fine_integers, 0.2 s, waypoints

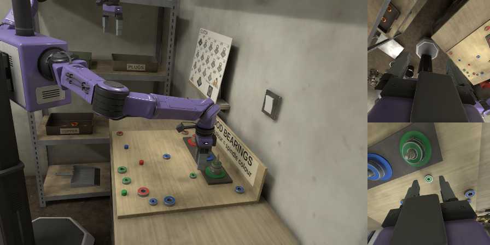R 337 -673 945, 1 -1 -100, -72 -69 0, 52. L 492 50 1317, 0 0 -100, 0 -100 0, 94. Base. Camera -412 -1122 1481, 74 54 -40, 62 -78 11
33713,-67343,94511,28855,-12299,145,5232,49181,5045,131656,-31414,4,9,9400,0,0,0

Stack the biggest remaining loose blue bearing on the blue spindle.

27117,-67366,93787,29043,-12085,12,5232,49197,5032,131593,-31418,3,-8,9400,-3,0,9
